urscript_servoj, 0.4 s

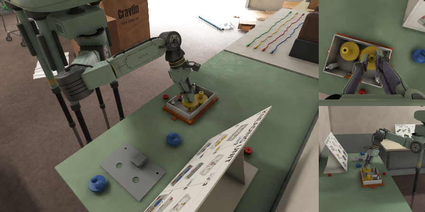R joints 47 100 -75 122 86 -86 -118, 696 127 87, 38 10 -92, 26 -97 0, 18. Torso joints 621. Base. Camera 1060 -445 622, -52 54 -66, 74 67 -3
servoj([0.8260, 1.7381, -1.3097, 2.1333, 1.4945, -1.5089, -2.0656])
rq_move(217)
set_torso([0.621])
set_base([0.000, 0.000, 0.0000])

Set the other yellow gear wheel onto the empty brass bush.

servoj([0.8270, 1.7236, -1.3298, 2.1425, 1.4716, -1.4988, -2.0603])
rq_move(234)
set_base([0.000, 0.000, 0.0001])
